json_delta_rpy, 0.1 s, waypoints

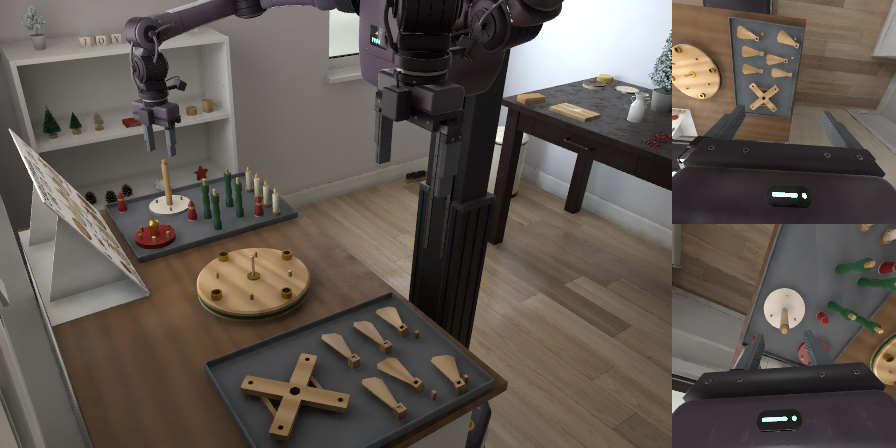R 484 -462 173, 0 0 -100, -49 87 0, 57. L 413 397 434, 0 0 -100, 0 100 0, 110. Base. Camera 884 911 747, -49 -71 -50, -83 56 2

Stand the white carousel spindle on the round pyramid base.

{"right": {"position": {"x": -0.8, "y": -0.9, "z": -10.1}, "rotation": {"roll": -0.1, "pitch": 0.2, "yaw": 0.0}, "grip": 0.29}, "left": {"position": {"x": 0.0, "y": -0.4, "z": 0.2}, "rotation": {"roll": 0.0, "pitch": -0.1, "yaw": 0.0}}, "base": {"forward": 0.7, "left": 0.2, "turn_left": 0.0}}
